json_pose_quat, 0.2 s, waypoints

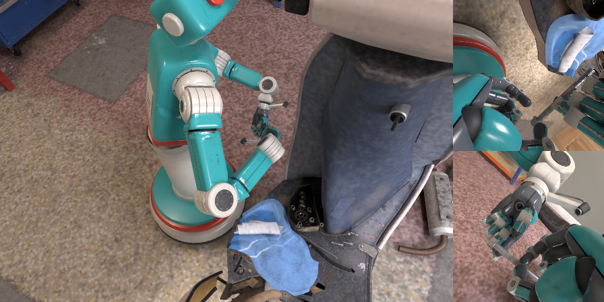R 265 -102 479, -13 35 -93, 62 76 19, 0, tips 12 24 72, 12 35 74, 4 29 44, -7 28 39, -14 27 36. L 253 -81 479, -59 -79 18, 11 14 98, 11, tips 11 -16 72, 11 -45 72, 4 -29 49, -7 -26 43, -14 -26 39. Camera 71 -689 1342, 7 56 -83, 96 -28 -11
{"right": {"position": [0.265, -0.102, 0.479], "rotation": [0.120, -0.315, -0.930, -0.145], "gripper": 0.000, "thumb": [0.012, 0.024, 0.072], "index": [0.012, 0.035, 0.074], "middle": [0.004, 0.029, 0.044], "ring": [-0.007, 0.028, 0.039], "little": [-0.014, 0.027, 0.036]}, "left": {"position": [0.253, -0.081, 0.479], "rotation": [0.728, 0.608, -0.203, -0.243], "gripper": 0.011, "thumb": [0.011, -0.016, 0.072], "index": [0.011, -0.045, 0.072], "middle": [0.004, -0.029, 0.049], "ring": [-0.007, -0.026, 0.043], "little": [-0.014, -0.026, 0.039]}}

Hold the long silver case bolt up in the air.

{"right": {"position": [0.271, -0.096, 0.479], "rotation": [0.137, -0.289, -0.935, -0.155], "thumb": [0.013, 0.029, 0.070], "index": [0.013, 0.031, 0.072], "middle": [0.004, 0.029, 0.043]}, "left": {"thumb": [0.011, -0.017, 0.072], "little": [-0.013, -0.026, 0.040]}}
